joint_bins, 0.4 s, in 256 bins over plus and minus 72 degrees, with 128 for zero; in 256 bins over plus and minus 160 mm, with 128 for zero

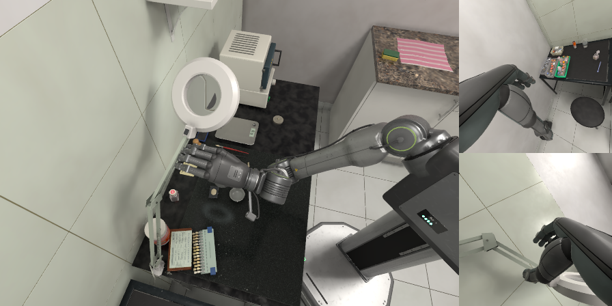R joints 27 29 127 -40 -77 16, 654 -506 454, 50 -77 -39, 51 -10 86, 70, tips 18 12 148, 25 99 149, 5 100 149, -15 100 145, -33 102 130. L joints 21 140 119 126 -54 31, 449 408 623, 0 0 -100, -100 0 0, 114, tips 18 13 147, 25 -124 148, 5 -124 149, -15 -125 145, -33 -123 122. Torso joints 821. Camera 734 -150 1060, -28 -48 -83, -87 50 0

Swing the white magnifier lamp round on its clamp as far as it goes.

125 138 116 132 135 143 124 128 133 128 128 122 128 128 122 128 128 122 128 128 122 128 128 128 128 128 128 128 255 128 128 128 128 128 128 128 128 128 128 128 128 128 128 128 128
